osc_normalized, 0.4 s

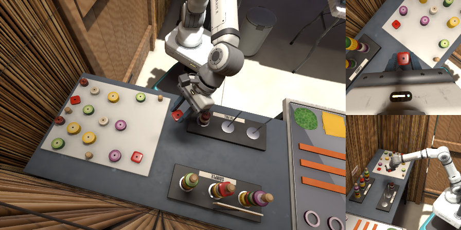R 614 295 142, 50 -21 -84, -39 -92 0, 35. Camera 857 415 665, -39 -22 -89, -60 80 6

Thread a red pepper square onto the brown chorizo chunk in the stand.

[-0.191, 0.146, 0.152, -0.003, 0.005, 0.437, 0.41]
